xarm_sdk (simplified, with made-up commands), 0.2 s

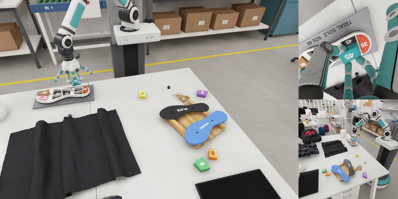R 433 -417 105, 0 0 -100, 99 15 0, 34, tips 0 -22 147, 103 -33 136, 15 21 146, -16 22 147, -108 -35 134. Base. Camera 1434 -246 765, -72 22 -66, 27 96 2
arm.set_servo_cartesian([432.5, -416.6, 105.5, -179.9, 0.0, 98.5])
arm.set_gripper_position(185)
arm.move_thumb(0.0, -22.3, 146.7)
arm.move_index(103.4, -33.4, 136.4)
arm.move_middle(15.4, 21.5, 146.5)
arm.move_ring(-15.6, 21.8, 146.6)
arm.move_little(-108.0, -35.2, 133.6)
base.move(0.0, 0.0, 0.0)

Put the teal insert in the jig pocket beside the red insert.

arm.set_servo_cartesian([431.8, -416.7, 84.6, -179.9, 0.0, 98.5])
arm.set_gripper_position(105)
arm.move_thumb(0.0, -18.6, 144.9)
arm.move_index(103.5, -33.4, 136.3)
arm.move_middle(13.6, 19.6, 145.4)
arm.move_ring(-13.8, 19.0, 145.3)
arm.move_little(-108.3, -35.5, 133.0)
